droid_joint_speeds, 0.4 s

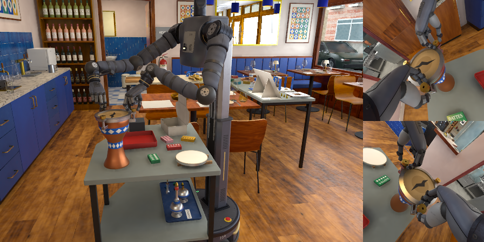R joints 55 9 -43 49 73 -78 -69, 621 -44 295, 0 0 -100, 0 100 0, 19, tips 15 30 124, 24 64 125, 7 64 125, -10 42 56, -22 42 51. L joints 25 22 -48 114 5 -89 49, 486 77 295, 0 1 -100, -100 3 0, 28, tips 14 -26 124, 24 -69 125, 6 -69 125, -10 -41 58, -22 -41 53. Torso joints 929. Base. Camera 921 1419 666, -45 -84 -30, -88 47 0

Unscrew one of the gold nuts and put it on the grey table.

[0.00, 0.00, 0.00, 0.00, 0.00, 0.00, 0.00, 0.96, 0.000, 0.000, 0.000, 0.000, 0.000, 0.000, 0.000, 0.000, 0.000, 0.000, 0.000, 0.000, 0.000, 0.000, 0.000, 0.38, 0.50, -0.13, -0.26, 1.67, 0.94, -1.91, 0.74, 0.005, -0.008, 0.002, 0.000, 0.006, 0.002, 0.002, 0.008, 0.003, 0.000, 0.000, 0.018, 0.001, 0.005, 0.017, 0.000, 0.000, 0.000, 0.000]
